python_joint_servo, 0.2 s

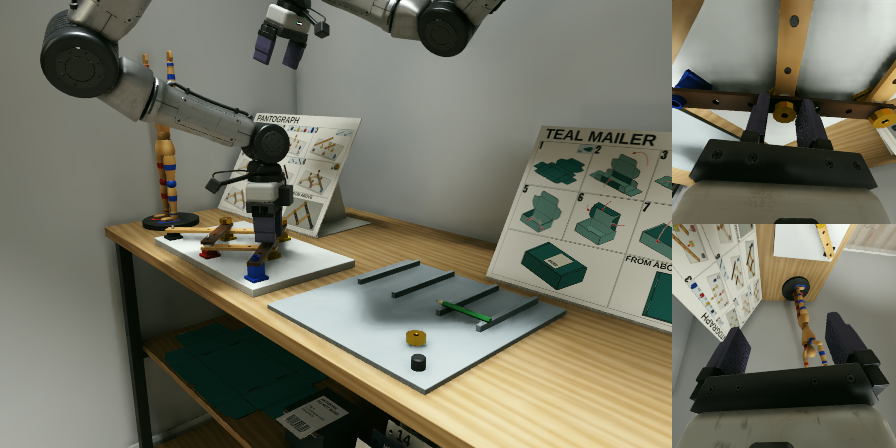R joints 54 -17 -57 73 39 -90 10, 494 237 396, 15 35 -93, -85 53 6, 94. L joints 12 48 -67 106 31 -68 -42, 270 247 66, 0 0 -100, 98 -20 0, 35. Torso joints 542. Camera -702 146 336, 97 -3 -25, -3 -100 -1
right.servo_j([0.934, -0.289, -1.001, 1.270, 0.683, -1.578, 0.181])
right.gripper.move(0.094)
left.servo_j([0.217, 0.833, -1.174, 1.855, 0.545, -1.182, -0.725])
left.gripper.move(0.035)
torso.move(0.542)

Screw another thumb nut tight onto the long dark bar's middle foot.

left.servo_j([0.112, 0.792, -1.027, 1.855, 0.510, -1.239, -0.290])
